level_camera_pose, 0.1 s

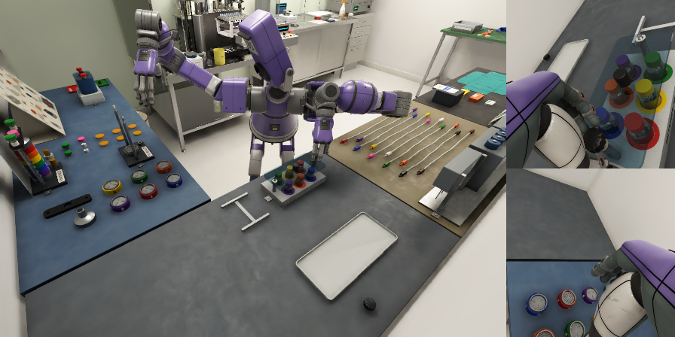R -323 365 820, 0 100 0, -7 0 -100, 96, tips 15 -12 123, 21 106 124, 4 106 125, -13 107 122. L 238 571 765, 0 100 0, 12 0 99, 33, tips 16 -23 124, 24 -71 126, 6 -71 125, -10 -40 66. Base. Camera 672, 1 64 77, 100 -1 0
R419591455500600500493500400096t500500500i500500500m500500500r500500500 L559643441500600500512500599033t500500500i500500500m500500500r500500500 B500500500

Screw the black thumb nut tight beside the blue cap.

L559642441500600500464500593033m500501500r500499499
